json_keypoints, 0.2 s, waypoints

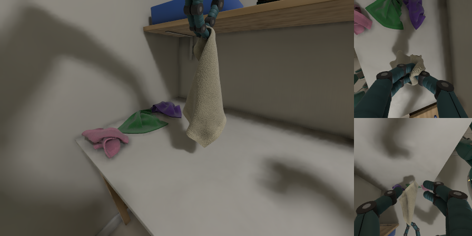R 440 -185 1011, 4 70 -72, -100 5 0, 40, tips 0 -29 145, 12 28 147, -12 28 147. L 496 190 1115, 28 10 -95, 92 -30 24, 0, tips 0 8 146, 12 -3 146, -12 -7 147. Base. Head 34 29. Camera 183 51 1066, 72 50 -48, 57 -82 0
{"right": {"points": [435.8, -268.8, 1097.5, 470.2, -186.8, 1011.5, 410.3, -183.8, 1011.3], "thumb": [0.0, -29.2, 145.4], "index": [11.5, 27.6, 146.8], "middle": [-11.5, 28.0, 146.7]}, "left": {"points": [461.5, 178.5, 1230.0, 504.8, 187.5, 1117.9, 486.3, 193.4, 1113.1], "thumb": [0.0, 7.5, 145.9], "index": [11.5, -2.9, 146.4], "middle": [-11.5, -6.7, 146.7]}, "base": [0.0, 0.0, 0.000], "head": [0.601, 0.499]}

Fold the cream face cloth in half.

{"right": {"points": [435.7, -268.8, 1097.5, 470.2, -186.8, 1011.6, 410.2, -183.9, 1011.3], "thumb": [0.0, -29.3, 145.4], "index": [11.5, 28.1, 146.7], "middle": [-11.5, 28.1, 146.6]}, "left": {"points": [459.6, 151.2, 1236.7, 505.1, 156.4, 1125.4, 486.0, 160.4, 1119.6], "thumb": [0.0, -26.6, 122.0], "index": [11.5, 23.4, 130.4], "middle": [-11.5, 21.1, 130.8]}, "base": [0.2, 0.1, 0.000], "head": [0.599, 0.498]}
